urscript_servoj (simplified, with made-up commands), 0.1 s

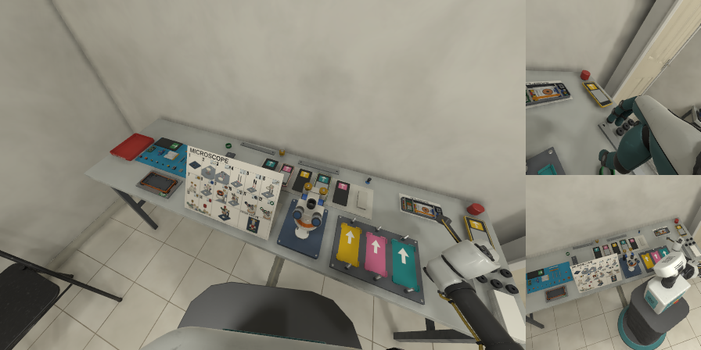R joints -18 48 91 -10 -61 103, 354 -615 138, 23 -21 -95, 24 -93 26, 48, tips 15 15 124, 24 79 125, 6 79 125, -10 40 66, -22 39 59. Torso joints 444. Base. Camera 67 2 783, 65 7 -76, 10 -99 0
servoj([-0.3157, 0.8350, 1.5918, -0.1660, -1.0656, 1.7896])
rq_move(126)
set_thumb([0.015, 0.015, 0.124])
set_index([0.024, 0.079, 0.125])
set_middle([0.006, 0.079, 0.125])
set_ring([-0.010, 0.040, 0.066])
set_little([-0.022, 0.039, 0.059])
set_torso([0.444])
set_base([0.000, 0.000, 0.0000])

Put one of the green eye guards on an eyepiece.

servoj([-0.2959, 0.8234, 1.4922, 0.0022, -1.0406, 1.6601])
rq_move(122)
set_thumb([0.015, 0.014, 0.124])
set_little([-0.022, 0.040, 0.059])
set_base([0.000, 0.000, 0.0001])
